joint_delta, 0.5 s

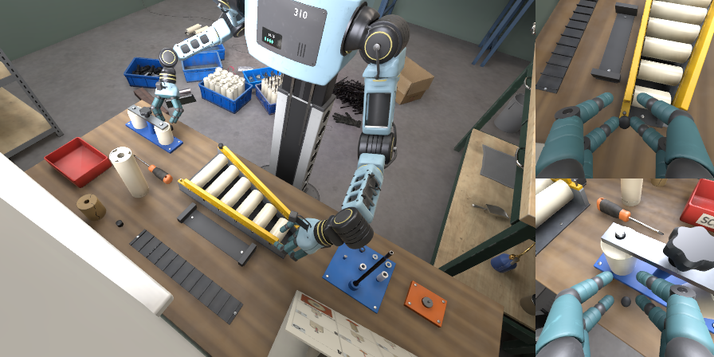R joints -50 19 35 114 78 -56 22, 284 -388 824, 57 34 -75, 50 -87 -1, 30, tips 19 -23 131, 19 23 131, -19 23 131, -19 -23 131. L joints 7 21 7 92 56 -96 12, 458 259 863, 13 -56 -82, -98 -22 0, 30, tips 19 23 131, 19 -23 131, -19 -14 130, -19 14 131. Torso joints 769. Base. Camera 767 350 1555, -53 -29 -80, -56 83 7

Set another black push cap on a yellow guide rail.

R533496466430500524445501t500500500i500500500m500500500r500500500 L500487483485486523496499i500500500m500514494r500485494 B500500500
